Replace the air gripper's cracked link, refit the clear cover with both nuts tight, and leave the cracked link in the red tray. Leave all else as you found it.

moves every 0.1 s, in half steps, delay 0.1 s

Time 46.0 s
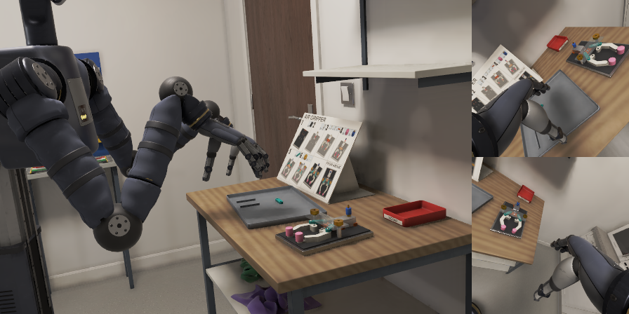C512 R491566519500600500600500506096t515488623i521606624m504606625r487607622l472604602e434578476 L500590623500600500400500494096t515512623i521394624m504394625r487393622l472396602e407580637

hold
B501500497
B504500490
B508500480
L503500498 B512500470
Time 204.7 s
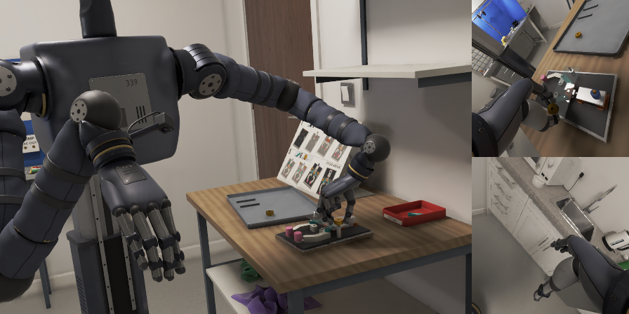C512 R465566409500600500561500420096t515488623i521606624m504606625r487607622l472604602e398578433 L558614562500600500597500477024t515474624i523436625m506434625r490457556l478458551e531532600

L498500501500396500500r500501504l501503504
L498500501499390498500r500502505l501502505
L500500500499390498500r500501504l500500503
L500500500500390500500r500502503l500500503e406534532
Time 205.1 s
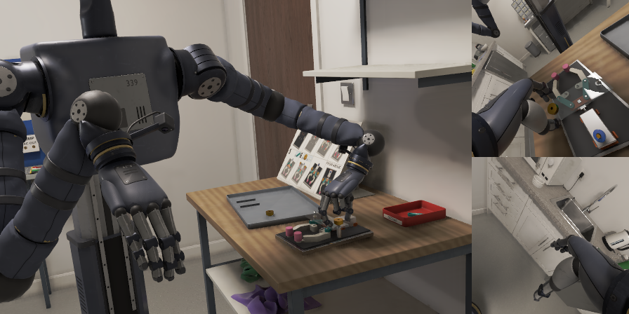C512 R466566410500600500561500420096t515488623i521606624m504606625r487607622l472604602e398578433 L558614562500600500582500558045t515483624i524423625m506423625r490459563l478461557e514542609

L500500500500390500500r500500502
L500498500499390498500r500500502e382550512
L498498501499390498500l501500501
L497500499500388500500e383542495
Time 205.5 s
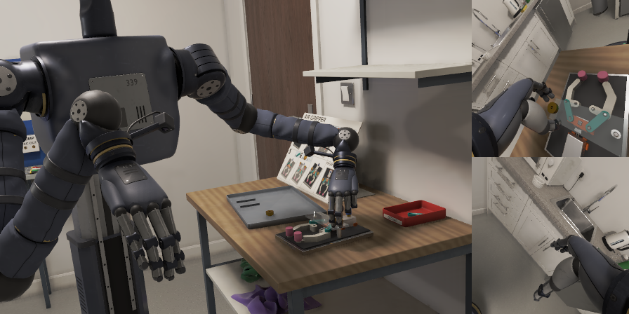C512 R466566410500600500561500420096t515488623i521606624m504606625r487607622l472604602e398578433 L558614562500600500523500597045t515484624i524423625m506423625r490460565l478461559e497548612

L499500498500390500500e384556472
L501500497501390497500e390562456
L499500496501390497500e403560442
L499498496501394497500
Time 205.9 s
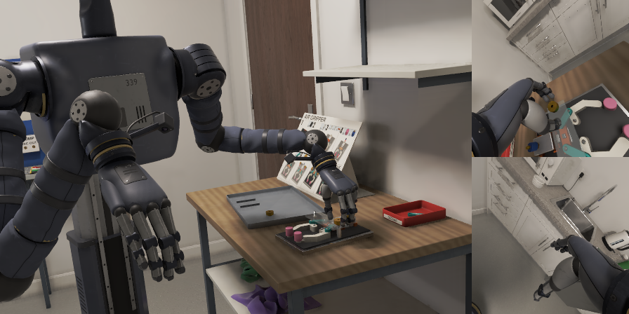C512 R465566410500600500561500420096t515488623i521606624m504606625r487607622l472604602e398578433 L558614562500600500435500576045t515484624i524423625m506423625r490460566l479461559e467563604

L502498496502400499500
L502500496500400500500e459576390
L501502494500394500500e480562402
L501500494503392501500e510542433
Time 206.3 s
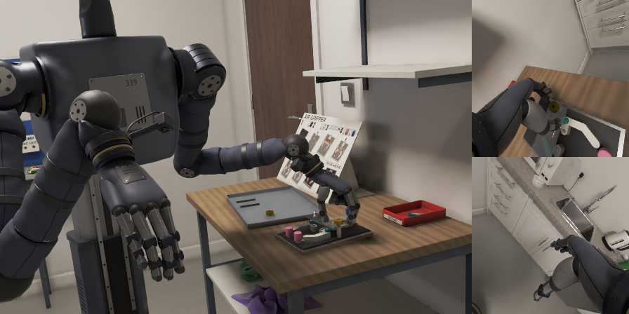C512 R465566410500600500561500420096t515488623i521606624m504606625r487607622l472604602e398578433 L558614562500600499402500518045t515484624i524423625m506423625r490460566l479461559e458574589

L502498496503390501500e540532459
L503498498503388501500e567526474
L503500498503388501500e588524477
L503498498503390501500e590532444
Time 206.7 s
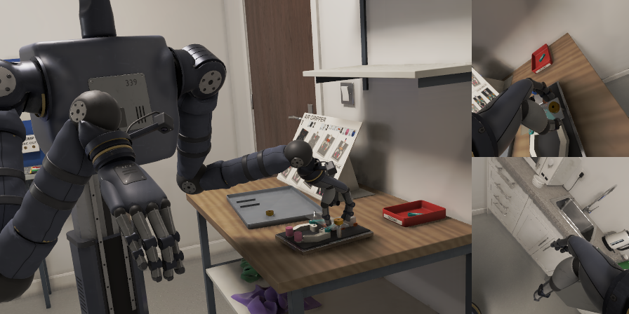C512 R465566410500600500561500420096t515488623i521606624m504606625r487607622l472604602e398578433 L558614562500600499427499432045t515484624i524423625m506423625r490460566l479461559e469583577

L503498498503390501500t500499500i500501500m500501500
L503496498501394502500t500495500i500505500m500505500e571536358
L503496498501404502500e560524317
L499500496501422502500t500495500i500505500m500505500e552506327
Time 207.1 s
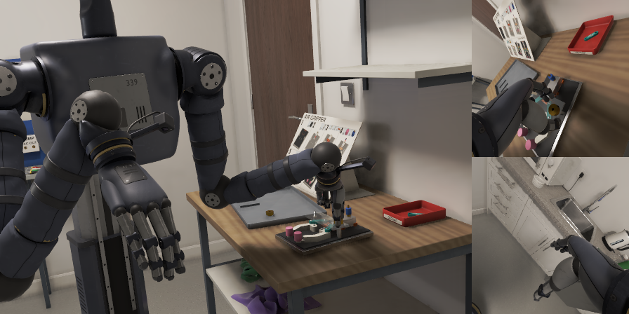C512 R465566410500600500561500420096t515488623i521606624m504606625r487607622l472604602e398578433 L558614562501600499498499400040t515481624i524426625m506426625r490460566l479461559e483590548

L498504494502444503500t500496500i500505500m500505500e544492379
L501502497502466503500t500496500i500505500m500505500e532490433
Lt500496500i500505500m500505500
L500498500500498500500t500496500i500505500m500505500
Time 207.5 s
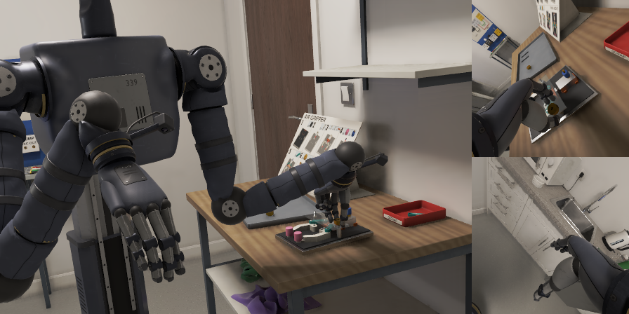C512 R465566409500600500561500420096t515488623i521606624m504606625r487607622l472604602e398578433 L558615562500600500533500405030t515477624i524431625m506431625r490460566l479461559e489589531

Lt500496500i500505500m500505500
Lt500501500i500505500m500505500
Lt500501500i500505500m500505500
Li500505500m500505500
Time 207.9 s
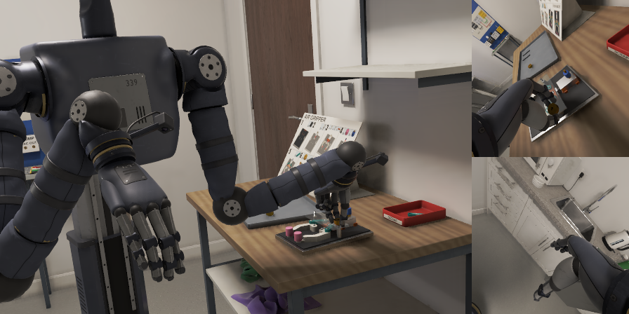C512 R465566409500600500561500420096t515488623i521606624m504606625r487607622l472604602e398578433 L558614562500600500534500406022t515475625i524438625m506438625r490460566l479461559e489589531

L502498499i500506500m500500499
L503498498t500493499i500502499m500502499r500500499
Lt501486497i499505498m500506497r500500497l500500498
Lt501485496i498506497m500507497
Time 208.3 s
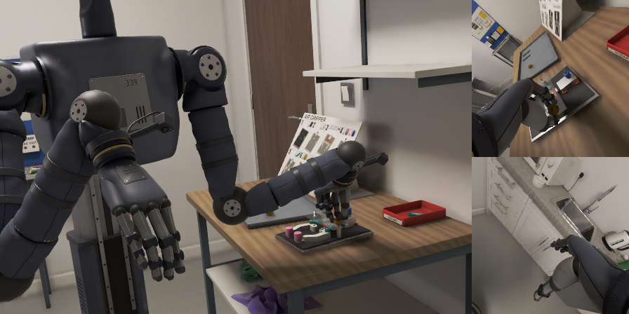C512 R465566410500600500561500420096t515488623i521606624m504606625r487607622l472604602e398578433 L558614562500600500534500406019t515474625i524441626m506439626r490460566l479461559e489588531

Lt501488497m500508497r500500497l501500497
L500500500500502500500r500500497
L500498500500514500500r500500497l501499498
L500498500500528500500r500500497l500500498
